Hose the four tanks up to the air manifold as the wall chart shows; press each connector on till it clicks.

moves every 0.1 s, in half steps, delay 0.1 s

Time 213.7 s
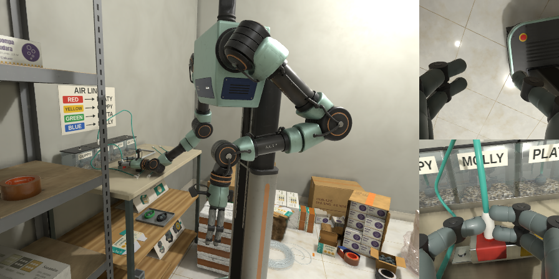C512 R380607573407503536536504593004t500488629i512508632m488510631e492551556 L507604403488599490493509599050t500535646i512467647m488467647e587524424

R498520501
R500512500
R500508500
R497504500
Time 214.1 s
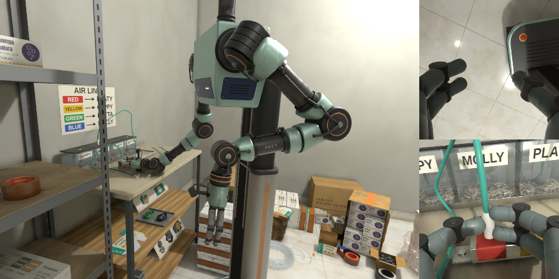C512 R380607573407505536536504593004t500488629i512508632m488510631e493551557 L506605403489599490493509599050t500535646i512467647m488467647e587524424

hold
hold
R497500500
R497498500
hold
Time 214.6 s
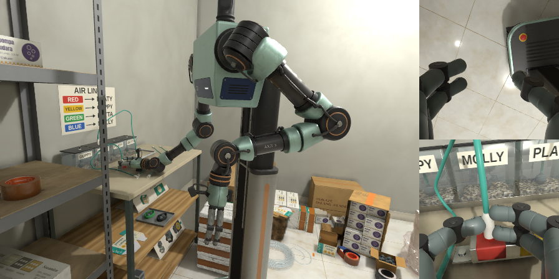C512 R380607573407506536536504593004t500488629i512508632m488510631e494551557 L506604404489599490493509599050t500535646i512467647m488467647e587524424

Rt500520485i500480487
Rt500514490i500487491m500489492
Rt500502496i500500496m500500497
Rt500493500i500510499m500508500
Rt500491500i500511499m500509500
R500500500t500491502i500511500m500509501
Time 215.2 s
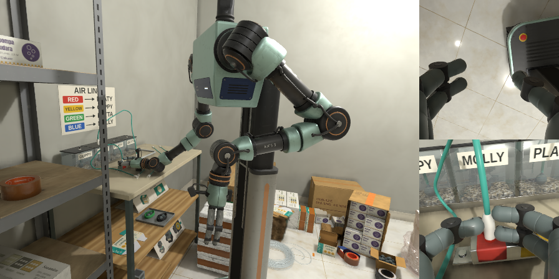C512 R380607573407506536536504593011t500485628i512513630m488514630e494551557 L506604404489599490493509599050t500535646i512467647m488467647e587524424

Rt500496501i500505500m500504500
hold
Rt500501500i500499500
hold
hold
